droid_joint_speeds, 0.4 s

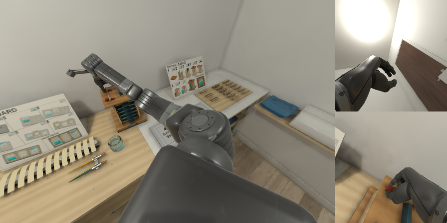R joints 62 29 -22 60 16 -84 32, 654 -414 257, 0 0 -100, 84 -54 0, 5, tips 15 33 124, 15 61 125, 6 45 62, -10 43 56, -22 41 51. L joints -5 21 33 77 -12 51 30, 438 533 204, 98 18 0, -3 15 -99, 13, tips 15 -33 124, 24 -61 126, 6 -61 125, -10 -40 66, -22 -39 60. Torso joints 394. Base. Head -63 46. Camera 28 -72 667, 31 -62 -72, -89 -45 0

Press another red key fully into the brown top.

[-0.01, 0.01, 0.01, 0.01, 0.01, 0.00, -0.01, 1.00, 0.000, 0.000, 0.000, 0.000, 0.000, 0.000, 0.000, 0.000, 0.000, 0.000, 0.000, 0.000, 0.000, 0.000, 0.000, 0.00, 0.00, 0.00, 0.00, 0.00, 0.00, 0.00, 0.87, 0.000, 0.000, 0.000, 0.000, 0.000, 0.000, 0.000, 0.000, 0.000, 0.000, 0.000, 0.000, 0.000, 0.000, 0.000, 0.000, 0.000, 0.000, 0.000, 0.00, 0.00]
